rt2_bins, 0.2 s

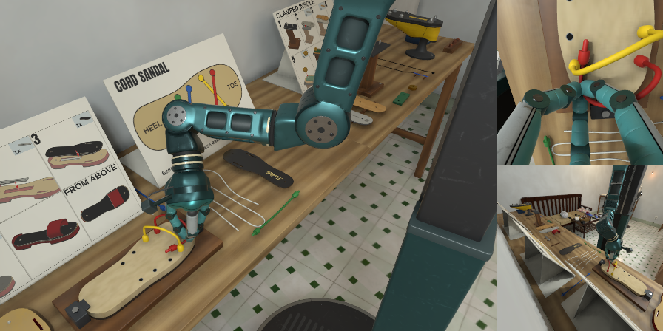R 325 171 63, 4 12 -99, 74 -67 -5, 0, tips 0 -5 153, 7 4 155, -8 5 154. Base. Camera -73 564 669, 42 -67 -62, -85 -52 -1

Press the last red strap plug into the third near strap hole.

0 127 121 133 127 119 137 245 128 128 128 128 128 128 128 128 128 128 128 128
